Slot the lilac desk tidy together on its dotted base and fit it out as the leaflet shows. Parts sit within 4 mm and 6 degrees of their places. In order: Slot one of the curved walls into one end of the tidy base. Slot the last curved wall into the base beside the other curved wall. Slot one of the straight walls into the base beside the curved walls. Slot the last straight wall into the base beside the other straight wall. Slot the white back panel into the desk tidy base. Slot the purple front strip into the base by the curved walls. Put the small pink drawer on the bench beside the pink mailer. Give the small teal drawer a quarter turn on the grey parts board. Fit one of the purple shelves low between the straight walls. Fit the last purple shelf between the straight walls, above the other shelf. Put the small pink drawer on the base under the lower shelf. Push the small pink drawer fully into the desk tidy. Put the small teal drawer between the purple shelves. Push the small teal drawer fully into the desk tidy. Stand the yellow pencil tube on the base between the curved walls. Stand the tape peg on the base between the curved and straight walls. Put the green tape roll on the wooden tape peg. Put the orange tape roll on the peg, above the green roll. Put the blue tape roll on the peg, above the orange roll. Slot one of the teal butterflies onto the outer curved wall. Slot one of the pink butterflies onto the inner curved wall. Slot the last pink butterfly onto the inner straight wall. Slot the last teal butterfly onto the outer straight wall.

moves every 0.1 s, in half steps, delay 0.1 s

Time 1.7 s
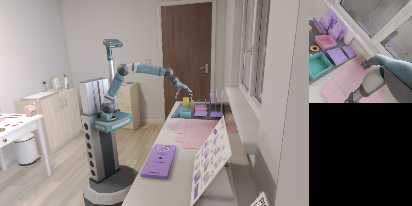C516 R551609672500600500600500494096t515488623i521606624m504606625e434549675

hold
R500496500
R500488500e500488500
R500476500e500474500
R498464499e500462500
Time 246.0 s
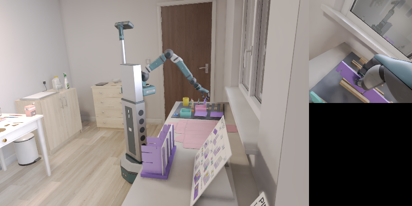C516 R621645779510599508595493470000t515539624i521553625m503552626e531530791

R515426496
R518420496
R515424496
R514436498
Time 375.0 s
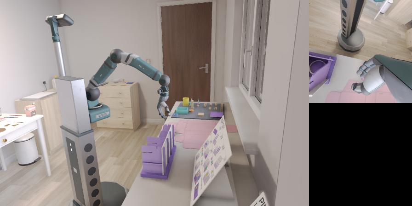C516 R517619597542582461438558554028t515525624i521568625m504568626e435518617

B565502569
R499498502 B563502568
B559502564
R498498499 B553502560
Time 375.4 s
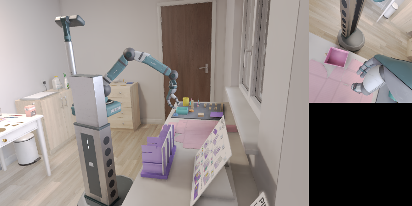C516 R533619644549582469430558542028t515525624i521568625m504568626e451518653

B545501552
B537501542
B528500532
R498500496 B518500521
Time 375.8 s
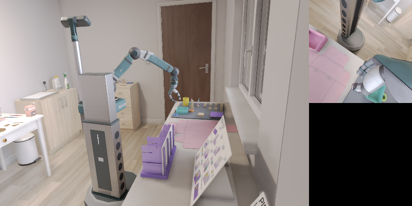C516 R541619689553582477424558529028t515525624i521568625m504568626e458518681

R499500494 B509500510
B506500499
R501498496 B513499490
B524499481
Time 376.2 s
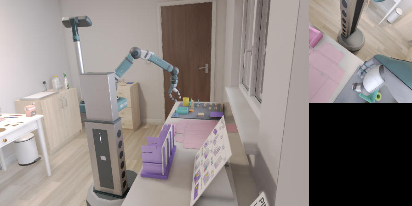C516 R542618694554582478423558528028t515525624i521568625m504568626e459518689

B534499474
R502502501 B543498467
B551498460
B558497456
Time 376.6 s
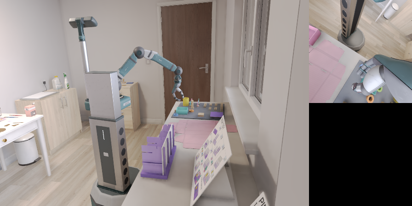C516 R550618696552581474426558535028t515525624i521568625m504568626e466518697

B562497452
B565497450
B567497449
B566496449
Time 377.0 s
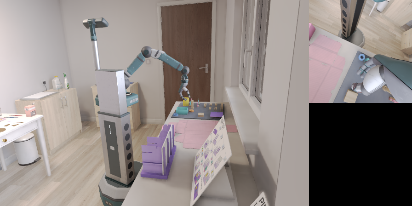C516 R565618699547582466432558546028t515525624i521568625m504568626e481518711

B563497450
B559497455
B553497460
B547498465
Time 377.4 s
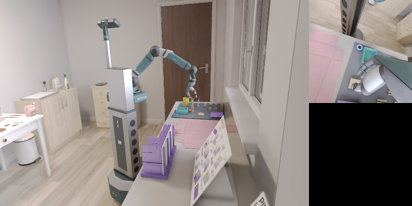C516 R579619698541582459440558555028t515525624i521568625m504568626e499518723

B538498472
B528499478
B518499488
R497498500 B508499495
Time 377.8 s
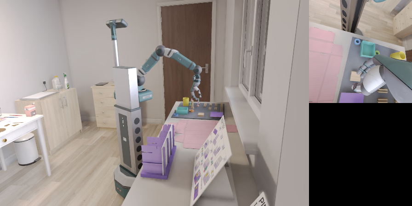C516 R587619698538582456445558560028t515525624i521568625m504568626e510518730

hold
hold
hold
hold
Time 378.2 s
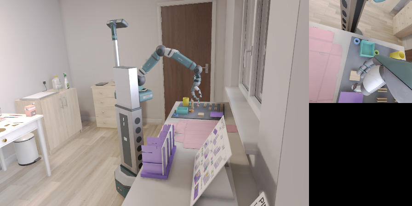C516 R587618698538582456445558560028t515525624i521568625m504568626e512518731

hold
R500500500
hold
hold
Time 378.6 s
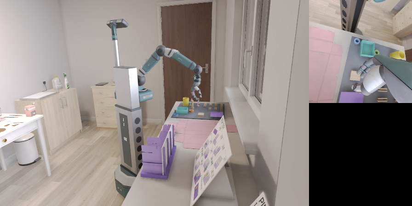C516 R587619698538582456445558560028t515525624i521568625m504568626e512518731

R517518500 B500500500
R537540499500498500500
R556560501500496500500
R566570500500496500500
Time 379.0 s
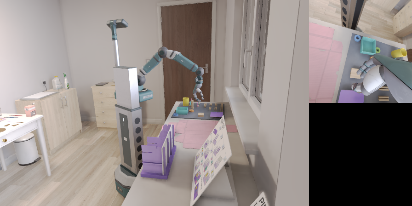C516 R591623698538582456445558560028t515525624i521568625m504568626e516522730

R568574501500496500500
R566574500
R556562501500496497500
R540544502
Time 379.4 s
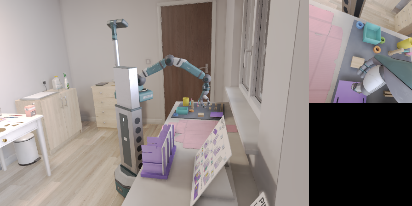C516 R607640698538582457442557559028t515525624i521568625m504568626e529539728

R522522501
R507506500
R500500500500500500500
hold
hold
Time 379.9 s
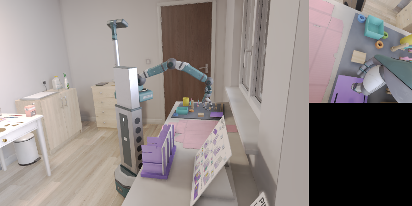C516 R612645698539582458442558558028t515525624i521568625m504568626e533547727

hold
hold
hold
R502498501
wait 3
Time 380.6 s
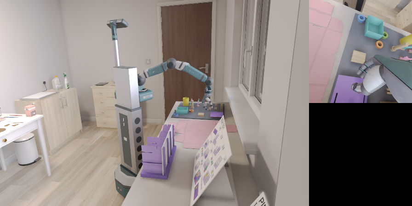C516 R612645698539582458442558558028t515525624i521568625m504568626e533547727

R500520500
R500538500
R501546498
R503544500
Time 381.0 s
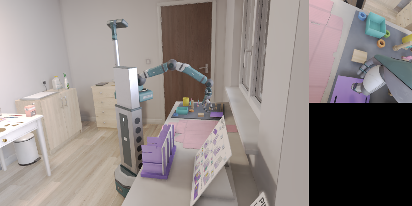C516 R612650698539582458442557558028t515525624i521568625m504568626e534550727

R508532496
R515516493
R517506493
R519502494
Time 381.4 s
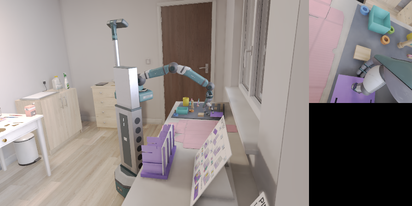C516 R614656697539582458442557558028t515525624i521568625m504568626e537556726

R519500494
R517500493
R511498495497500493500
R500498500496500488500
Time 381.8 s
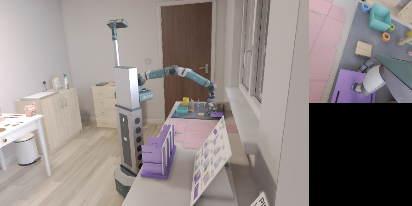C516 R618656695539582458442558558028t515525624i521568625m504568626e538562726

R496496502496500485500
R496496502494500484500
R496496502494500484500
R494496501496500485500
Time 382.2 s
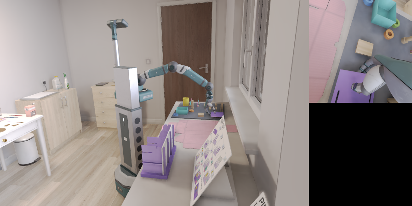C516 R618655695549575455450566556028t515525624i521568625m504568626e536554726

R494496501496500485500
R494498501496500485500
R496498502494500484500
R496496502494500484500
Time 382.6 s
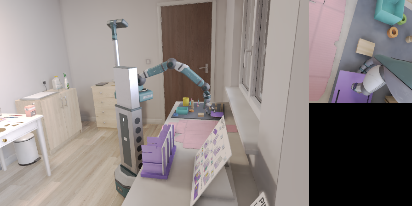C516 R617654695557567453458573554028t515525624i521568625m504568626e533547727

R495498504496500485500
R496498502496500485500
R496498502496500485500
R496496502494500484500
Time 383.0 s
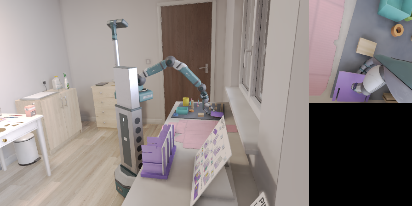C516 R617653696565558450467580551028t515525624i521568625m504568626e531542728

R494498501496500485500
R497498500496500488500
R497498500497500493500
R499500502
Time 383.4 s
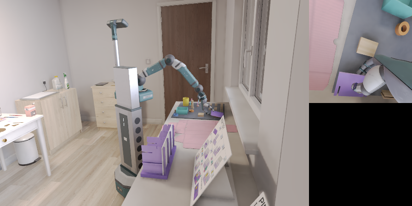C516 R616653696570550449476584549028t515525624i521568625m504568626e529539728

hold
R500500500500500500500t500506500i500495500m500494500
hold
Rt500506500i500495500m500494500
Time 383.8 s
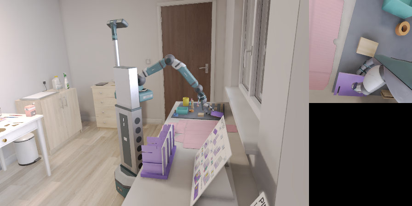C516 R616653696570549449476584548022t516528625i521566626m504565626e529539728

Rt500505500i500495500m500494500
Rt499504500i500495500m500494500
Rt499505500i500494500m500494500
Rt500505500i500494500m500494500
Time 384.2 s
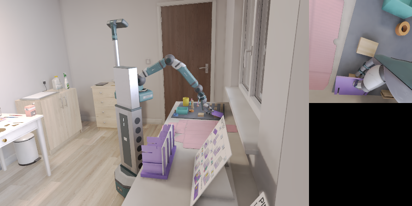C516 R616653696570549449476584548010t515534625i521559626m504558626e529539728

Rt500505500i500494500m500494500
Rt500505500i500494500
Rt500504499i499497499m501498499
Rt501511496i499494497m501496497
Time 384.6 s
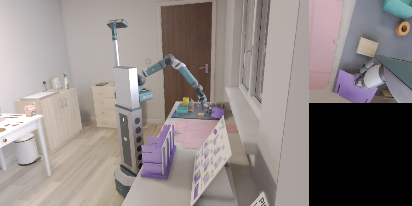C516 R616653696570549449476584548001t515537625i522554626m504553627e529539728

Rt502518493i499490495m501494496
Rt502519492i499489495m500493496
Ri499488495m500492497
hold
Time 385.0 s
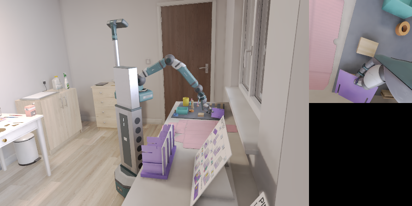C516 R616653696570549449476584548000t515539624i521553625m504552626e529539728

hold
R499494502499500494500m501493496
R497486500496500488500
R497482500496500485500
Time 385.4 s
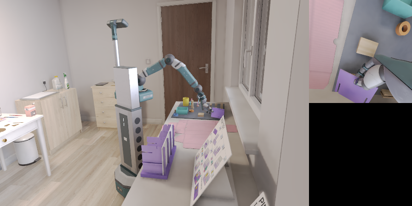C516 R616652696572547448479585548000t515539624i521553625m504552626e529538728

R497482500496500485500
R496482502495500487500
R496482502495500487500
R496484502496500485500
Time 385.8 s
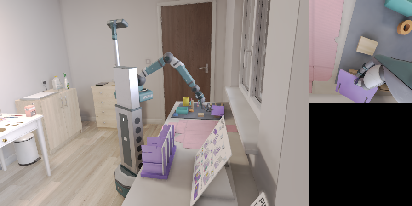C516 R615647696576537447488589545000t515539624i521553625m505552626e526534729

R497482500496500485500
R497482500495500487500
R497484500495500487500
R497484500496500485500
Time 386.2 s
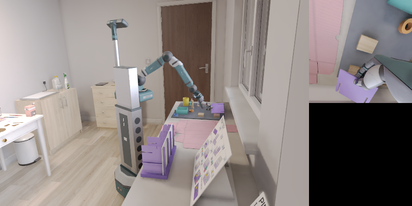C516 R615644696580528446497591542000t515539624i521553625m505552626e525532729

R497484500496500488500
R497490500
R498496499500500497500
R500500500
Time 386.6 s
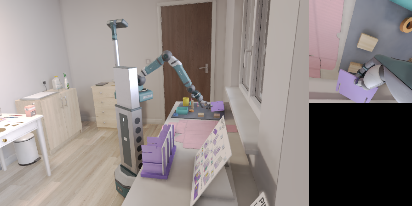C516 R614640696582520446504591540000t515539624i521553625m505552626e523530730

hold
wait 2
R500502500
hold
hold
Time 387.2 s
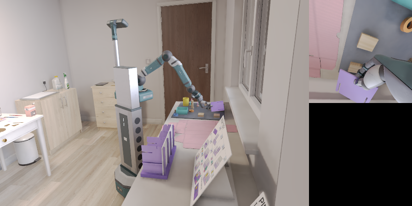C516 R614640696582520446505591540000t515539624i521553625m505552626e523530730

hold
R499496502511512498500
R500492503523524495500
R502486504533534492500
R505482503541542490500
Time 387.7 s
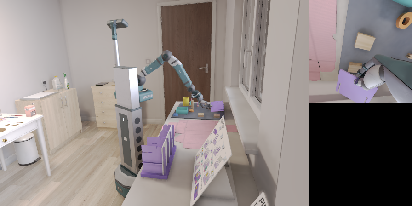C516 R614640696577523441510587547000t515539624i521553625m505552626e523530730

R505480503544546490500
R505482503544546490500
R503482502544546490500
R503480502544546490500
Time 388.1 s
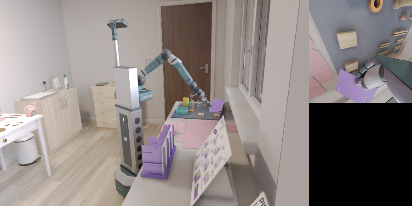C516 R614637696557539428536567565000t515539624i521553625m505552626e521527731

R503480502544548490500
R504482501544548490500
R506482499544548490500
R503482500544548490500
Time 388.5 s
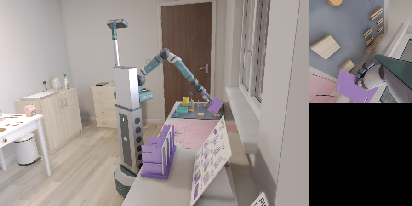C516 R614633697535560428565540565000t515539624i521553625m505552626e520525731

R503480500543548488500
R502482497543548488500
R502484497543550488500
R501482496543550488500
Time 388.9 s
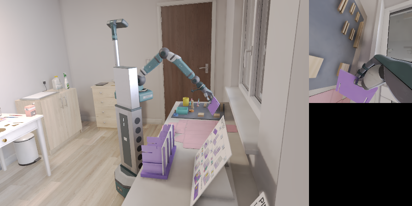C516 R614630697516580442588515545000t515539624i521553625m505552626e518524730

R501482496540548489500
R501484496540548489500
R502484494541550487500
R499484494541550487500
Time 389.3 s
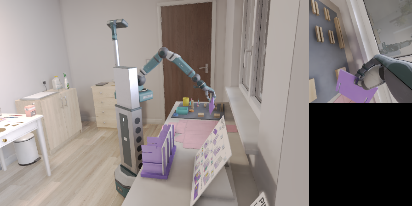C516 R614627697506594466599498511000t515539624i521553625m505552626e516523729

R497484493541550487500
R497486493541550487500
R497486493541550487500
R496486495541550487500
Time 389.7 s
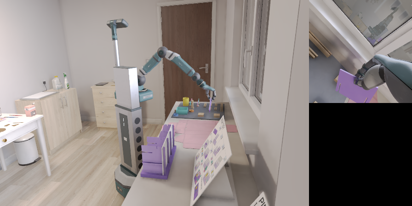C516 R614624696508600494595491470000t515539624i521553625m505552626e514521728

R495486494541550487500
R495488494539550486500
R496488495539550486500
R495488497539550486500
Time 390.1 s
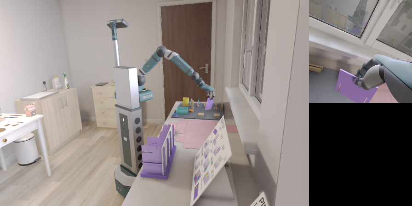C516 R613621696521596519576497435000t515539624i521553625m505552626e512519727

R492488497539550486500
R492488497542552486500
R495488497542552486500
R494488498539550486500
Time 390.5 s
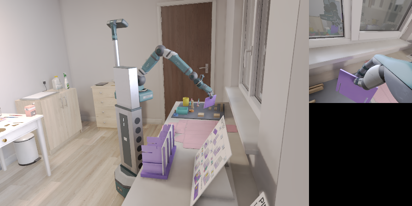C516 R613617697542584536546514413000t515539624i521553625m505552626e510517728

R494490498539548486500
R493490500539550486500
R494488501540550485500
R494488501542550486500
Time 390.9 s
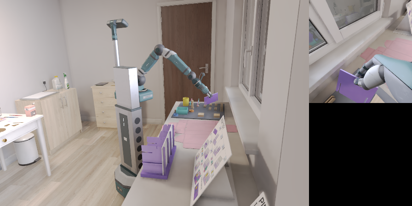C516 R613615697562568539519535408000t515539624i521553625m505552626e508516728

R494490501541550487500
R495490504541548487500
R497488505541548487500
R497488505542548486500
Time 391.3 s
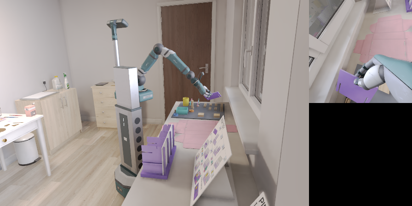C516 R612611697584547528488565425000t515539624i521553625m505552626e506514730

R497488505542550486500
R497488505541550487500
R498488506541548487500
R500488507540546489500
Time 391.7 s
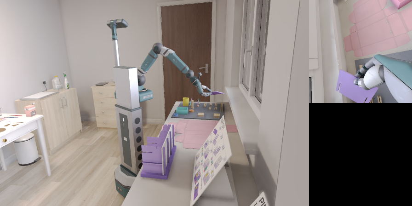C516 R612608697595531506474586457000t515539624i521553625m505552626e504512732

R499488504533538492500
R500490503525528493500
R500496503513516495500
hold
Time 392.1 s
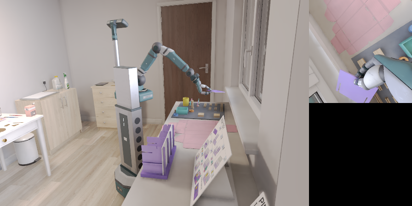C516 R612605697596525485473595488000t515539624i521553625m505552626e503511734

hold
hold
B494500501
Rt503518493i499490496 B484500501
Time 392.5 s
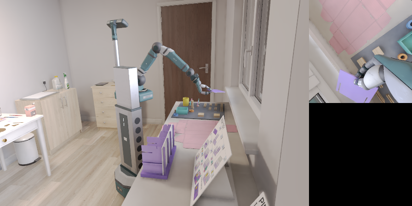C516 R612605697595525484473596490000t515539624i521553625m505552626e503511734

B472500501
B462500502
B453500503
B446500504
